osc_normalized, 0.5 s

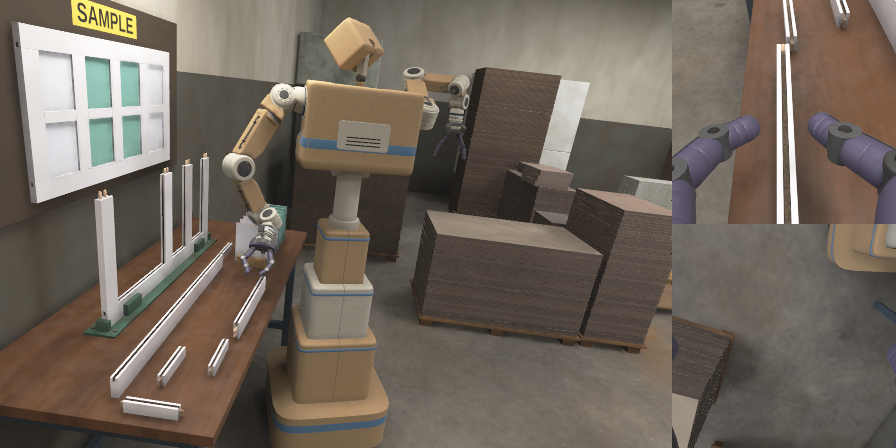R 170 -497 1227, 0 0 -100, 0 100 0, 126, tips 0 -74 146, 0 74 147. L -286 363 856, -83 26 -50, 30 96 0, 29, tips 0 23 146, 0 -23 147. Base. Camera -1580 448 1453, 92 -24 -30, -22 -97 11

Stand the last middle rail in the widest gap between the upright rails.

[0.000, -0.001, 0.000, 0.000, 0.000, 0.000, -1.00, 0.000, 0.000, 0.000, 0.000, 0.000, 0.000, 0.002, -0.002, -0.165, 0.000, 0.000, 0.000, 0.53, 0.000, 0.000, 0.000, 0.000, 0.000, 0.000, 0.000, 0.000, 0.000]
